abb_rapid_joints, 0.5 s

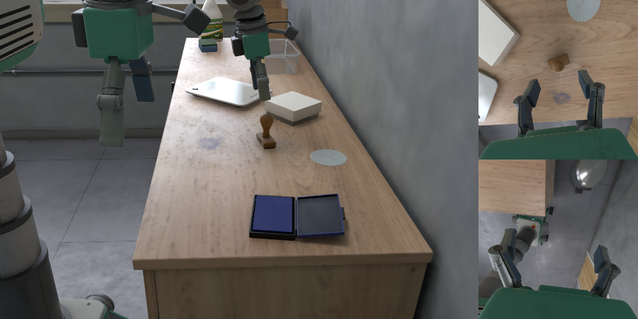R joints 153 31 31 122 -49 -57 51, 401 -254 257, 0 0 -100, 0 -100 0, 116. L joints 137 -4 7 103 -12 -25 31, 542 227 133, 17 3 -99, 22 -98 0, 66. Torso joints 338. Base. Camera 563 -735 468, -6 88 -47, 100 8 1
T_ROB_R: MoveAbsJ [152.5,31.5,30.8,122.5,-49.0,-57.2,50.5], vmax, fine, tool0;
T_ROB_R: g_MoveTo 116.0;
T_ROB_L: MoveAbsJ [136.5,-4.3,7.0,102.6,-12.0,-24.7,31.2], vmax, fine, tool0;
T_ROB_L: g_MoveTo 65.9;
Set_torso [337.9];
Set_base [0.0,0.0,0.0];

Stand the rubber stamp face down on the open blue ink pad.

T_ROB_L: MoveAbsJ [133.8,-6.7,5.1,102.7,-11.1,-19.8,33.6], vmax, fine, tool0;
